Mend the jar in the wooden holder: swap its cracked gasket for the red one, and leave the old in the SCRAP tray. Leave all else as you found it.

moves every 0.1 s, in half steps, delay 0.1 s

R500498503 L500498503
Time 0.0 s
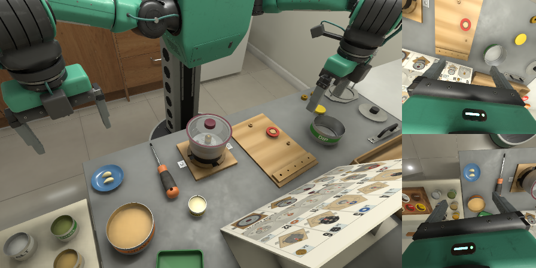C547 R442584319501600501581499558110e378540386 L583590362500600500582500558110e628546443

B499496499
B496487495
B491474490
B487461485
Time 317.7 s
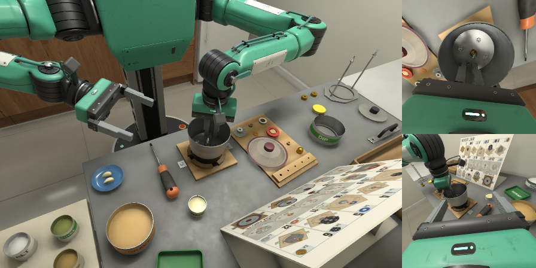C547 R469592342594526478477500403110e328555360 L511623358500600500403500524015e581572420

L502518507
L502508504
hold
hold
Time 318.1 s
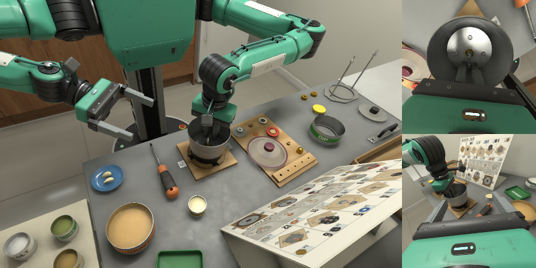C547 R469592342594526478477500403110e328555360 L511626359500600501410500543015e581574420

L500500503500500500485
hold
hold
hold
L502500501500474500500
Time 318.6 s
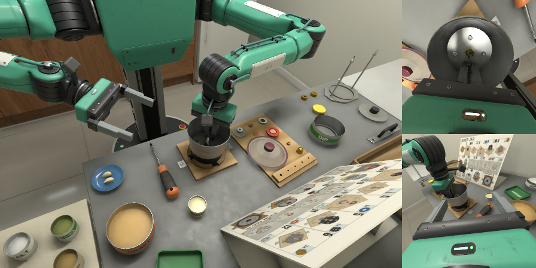C547 R469592342594526478477500403110e328555360 L511626359500600501410500543008e581574420

L502500501500430500500e502500501
L502500501498398499500
L502500501498388499500
L500500503500388500500e502502501
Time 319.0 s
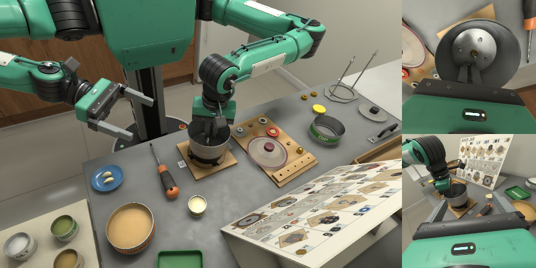C547 R469592342594526478477500403110e328554360 L511626359500600501401500511008e581574420

L500500503500388500500
L503500503498384499500
L503500503497384497500e503500503
L503500503498384499500
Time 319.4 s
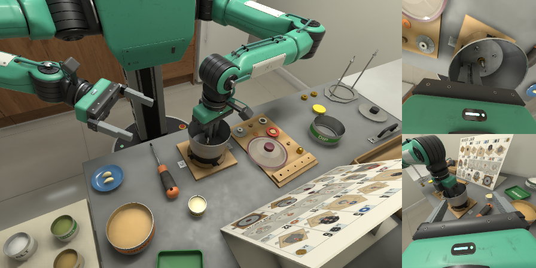C547 R469592342594526478477500403110e328555360 L511625359499600501424500436008e581574420

L503500503500384497500
L503500503498386499500e500498500
L503500503498386499500
L502500501498384499500
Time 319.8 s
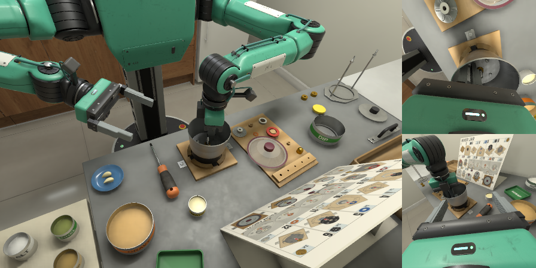C547 R469592342594526478477500403110e328554360 L511625359500600501507501400008e581574420

L502500504500386500500e500502500
L502500504498386499500
L502500504498386499500
L502500504500388500500e500502500
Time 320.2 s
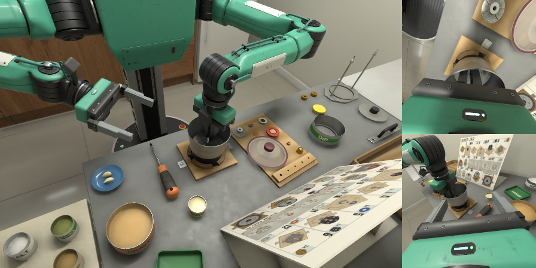C547 R469592342594526478477500403110e328554360 L511625359499600500572501431008e581574421

L502500504500386500500
L502500504500410500510
L502500504500456500507
L502500504500488500500
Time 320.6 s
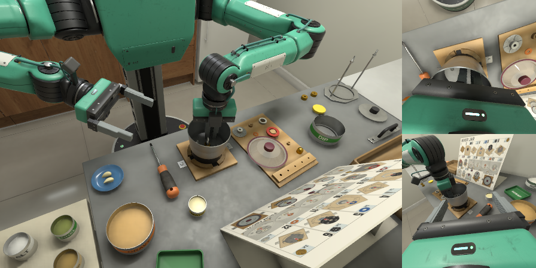C547 R469592342594526478477500403110e328554360 L511625359500600500599500511017e581574421

hold
L500494503
L499482502
L499478502500526500500e498484496
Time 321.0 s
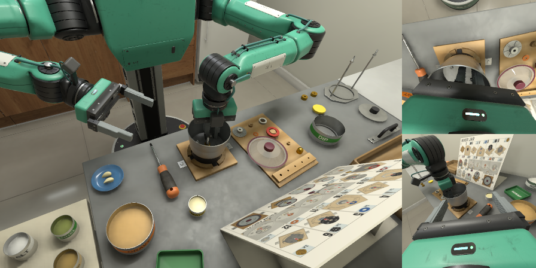C547 R469592342594526478477500403110e328554360 L511625359500600500599500516015e581574420

L500486503500570500500e496486499
L502494501500602500500
L502498501500612500500
L500498503500614500500
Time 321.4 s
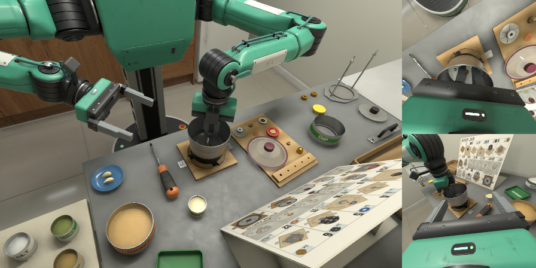C547 R469592342594526478477500403110e328555360 L511623359500600500596500473015e581572420

L500500503500614500500e498500499
L499498502500612500500
L500498503500612500500
L502498504500614500500
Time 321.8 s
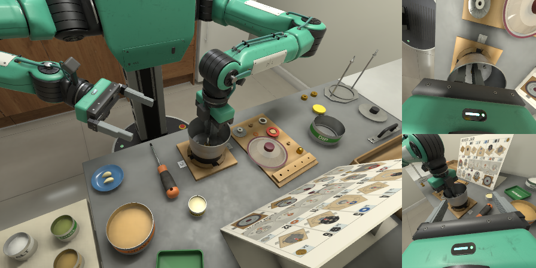C547 R469592342594526478477500403110e328555360 L511623358500600500546500411015e581572420

L502498504500614500500e500500500
L502498504500614500500
L503498503500614500500
L502500504500614500500e500500500
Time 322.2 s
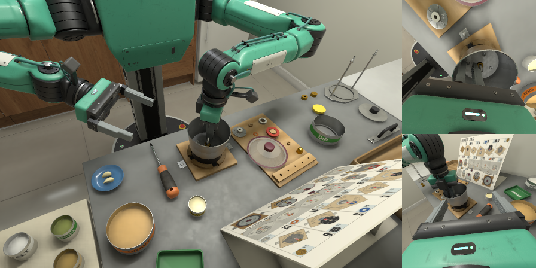C547 R469592342594526478477500403110e328554360 L511622358500600500465500406014e581573420

L502500504499614502500
L502498504499612502500
L503498503500612500500e500500497
L503498503500614500500
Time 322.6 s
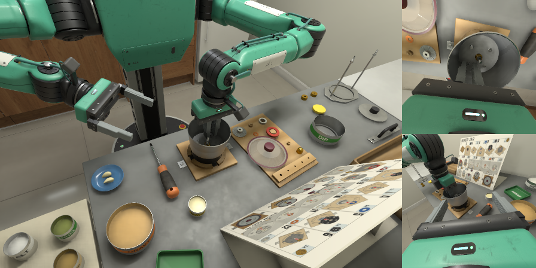C547 R469592342594526478477500403110e328554360 L511623358500600500407500463014e581573420

L500498503500614500500
L500504503500590500500
L500516506500544500500
L502518507500512500500e502504501
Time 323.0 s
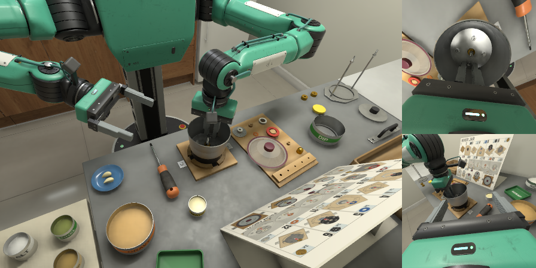C547 R469592342594526478477500403110e328555360 L511623359500600500407500538015e581574420

hold
hold
hold
L500498503500500500485
hold
